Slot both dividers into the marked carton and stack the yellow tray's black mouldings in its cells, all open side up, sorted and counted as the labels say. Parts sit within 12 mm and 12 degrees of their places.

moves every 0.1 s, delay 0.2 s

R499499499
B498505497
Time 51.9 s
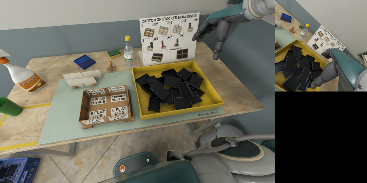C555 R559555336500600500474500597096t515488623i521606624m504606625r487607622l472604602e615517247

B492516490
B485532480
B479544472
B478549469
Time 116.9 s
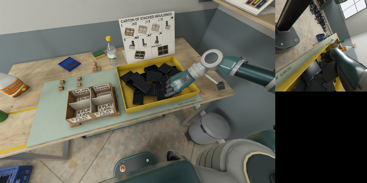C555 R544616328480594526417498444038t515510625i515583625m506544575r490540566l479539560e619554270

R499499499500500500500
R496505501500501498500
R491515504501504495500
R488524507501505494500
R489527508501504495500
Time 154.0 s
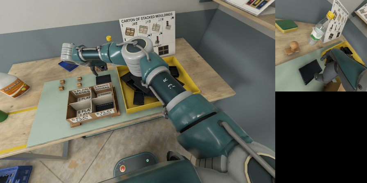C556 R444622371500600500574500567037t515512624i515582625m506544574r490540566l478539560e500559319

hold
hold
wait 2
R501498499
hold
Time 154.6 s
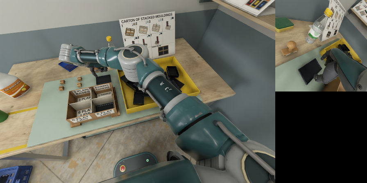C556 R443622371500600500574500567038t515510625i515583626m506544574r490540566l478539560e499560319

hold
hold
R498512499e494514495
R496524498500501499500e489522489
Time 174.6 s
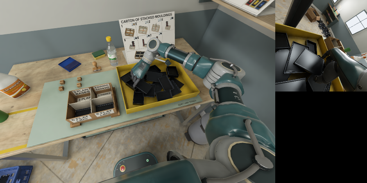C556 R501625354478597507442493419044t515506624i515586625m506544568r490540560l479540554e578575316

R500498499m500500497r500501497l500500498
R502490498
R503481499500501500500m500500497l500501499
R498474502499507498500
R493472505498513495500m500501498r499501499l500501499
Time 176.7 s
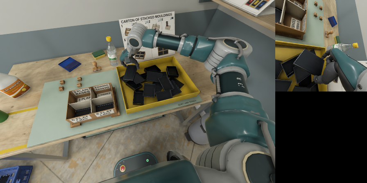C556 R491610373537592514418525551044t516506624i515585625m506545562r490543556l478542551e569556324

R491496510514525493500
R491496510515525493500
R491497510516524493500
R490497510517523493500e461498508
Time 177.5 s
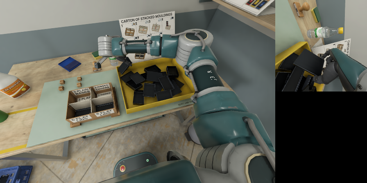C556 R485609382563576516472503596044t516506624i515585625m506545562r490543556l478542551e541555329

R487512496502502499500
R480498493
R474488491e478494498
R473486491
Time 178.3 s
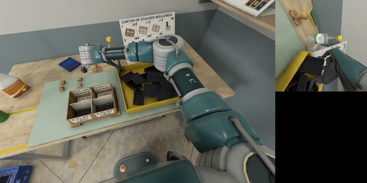C556 R469609378565574516475500597043t515507624i516585625m506545562r490543556l478542551e523557328

R471507490
R472511491
R472512491e472518488
R471511491e469515487
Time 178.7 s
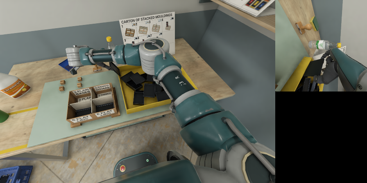C556 R458612375565574516475500597043t515507624i516585625m506545562r490543556l478542551e512560325

R471515490e470517484
R472518491e469519482
R479526492500499502500e477524484
R486530495500499504500e486522488
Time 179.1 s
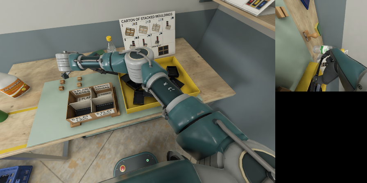C556 R445618372565574516475500597044t515506624i516586625m506545562r490543556l478542551e500566319

R491527497498500509500e498515495
R493523497497500513500
R495519498496500517500
R497519498495500519500
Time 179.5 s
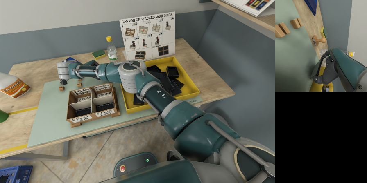C556 R441628371557581515475500597044t515506624i515586625m506545562r490543556l478542551e498573316

R499518499494500523500
R501517499493499525500
R502510500495499518500
hold
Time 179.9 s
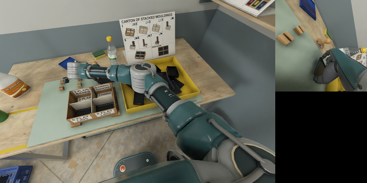C556 R439637370526596507474500597044t515506624i515586625m506545562r490543556l478542551e510579320

hold
R499500498
hold
Rt501507500i500494500
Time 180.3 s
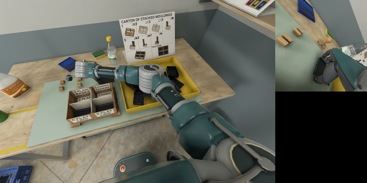C556 R439637370523597506474500597044t515506624i515586625m506545562r490543556l478542551e514581321

Rt501500500i500499500
Rt500499500i500501500
Rt500498500i500501500
R500499499500501500500t500498500i500502500
Rt500497500i500503500
Rt500493500i500508500m500499504r500499504l501498502
R499500499t499495500m500499506l500499502
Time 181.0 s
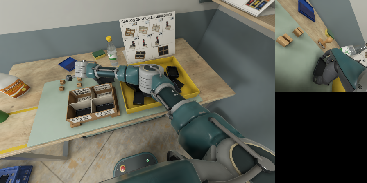C556 R439637370524597506475500597048t516503624i515588625m506545562r490543556l478542551e513581320

Rm500501507r500498507l501498506
Ri500501500m500500506l500500504
Rm500500505r500500504l500499502
Rm500499504r500500502l500500502
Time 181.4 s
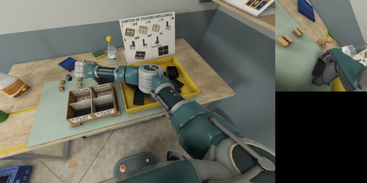C556 R439637370524597506475500597057t515498624i515595625m506545569r490541561l479540555e513581320

R500492499r500500502
R500480499
R500477499m500500501r500500502l500500502e502487505
R500486499r500499501
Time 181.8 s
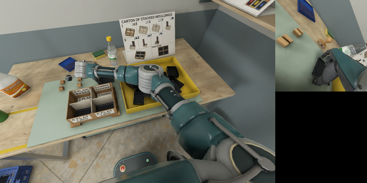C556 R439636370524597506475500597057t515498624i515595625m506544574r490541565l478540558e514580321

R500496499
hold
Rl501499500
R500497499500501500500t500504500i500496500
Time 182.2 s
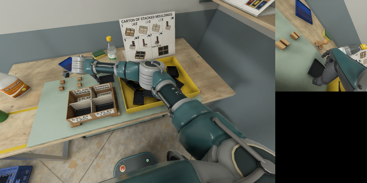C556 R439631370524597506475500597057t515498624i515595625m506544574r490540566l478540559e514577322

R503487499502510503500t500510500i500490500
R506478500504521506500t500505501i500495501
R508481500504528508500t501517500i501484500m500500498r500501498l500501499
R509490501504531508500t500504500i500496500m499500500r500501500l500501500e490495497
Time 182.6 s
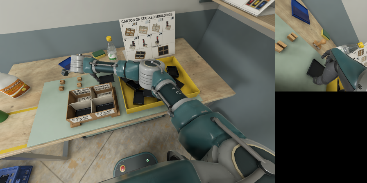C556 R440626370520598505488497599046t515505624i515588625m506544574r490540566l479539559e513576322

R510498501503532508500m500500501e488487499
R510498502503532508500t500498500i499503500m500500501r500500501l500500501e487485499
R510499501502532507500t500499500e486487497
R510499501501532507500e485493495
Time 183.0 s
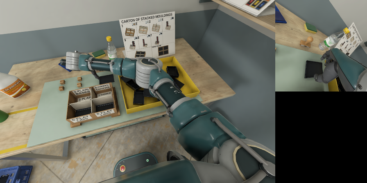C556 R444624371509600503537494593039t515510624i515584625m506544575r490541566l479540559e510572322

R511499501500532507500e485495495
R510500501499530507500e486494495
R507500500500519504500e491494497
R502499499500508501500
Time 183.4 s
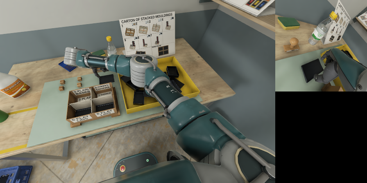C556 R447624372501600500570499571039t515510624i515583626m506544574r490540566l479539560e505569320

hold
R500499499
hold
hold
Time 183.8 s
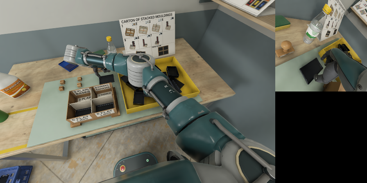C556 R448624372500600500575500566039t515510624i515583626m506544574r490540566l479539560e503569320

hold
R501499499
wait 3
R500511498
R499523498
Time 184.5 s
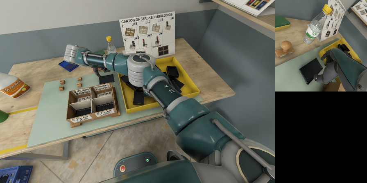C556 R448624372500600500575500566039t515510624i515583626m506544574r490540566l479539560e503569320

R499531498500501500500
R499528498
R500521498
R501513498
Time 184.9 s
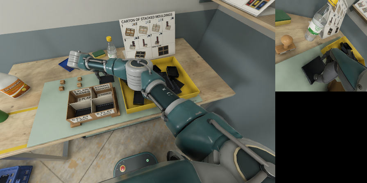C556 R448634372500600500575500566039t515510624i515583626m506544574r490540566l479539560e501574318

hold
hold
R500502499
hold
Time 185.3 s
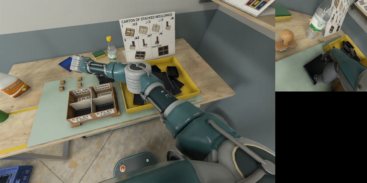C556 R448637372500600500575500566039t515510624i515583626m506544574r490540566l479539560e501576317

Rt500501500
Rt499492501i503508500
Rt499493501
Rt499492501i503508500
Rt498489499i504508499
Rt497486498
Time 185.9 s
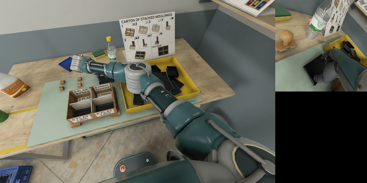C556 R448637372500600500576500566047t514505625i517590626m506544574r490540566l479539560e501576317

Rt497482496i503506500
Rt497482495
R499501497i502507499
Rt499487496
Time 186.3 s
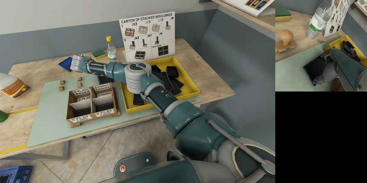C556 R448637372500600500576500565055t512498625i521593626m506544574r490540566l479539560e501576317

Rt501490497
Rt502493498
Rt503495499
hold
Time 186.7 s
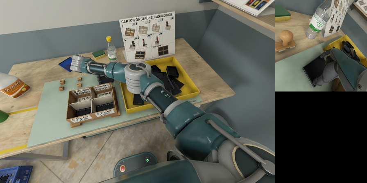C556 R448637372500600500576499565055t512498624i521593626m506544574r490540566l479539560e501576317

Rt500497500i500497501
Rt500494500i500504500
Rt500492499i500506499
Rt500490498i500508499
Rt501491497i500508498
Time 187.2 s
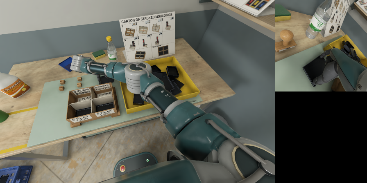C556 R448637372500600500575500566055t512498626i521593627m506544574r490540566l479539560e501576317

Rt502496498
Rt503497498i501508498
hold
hold
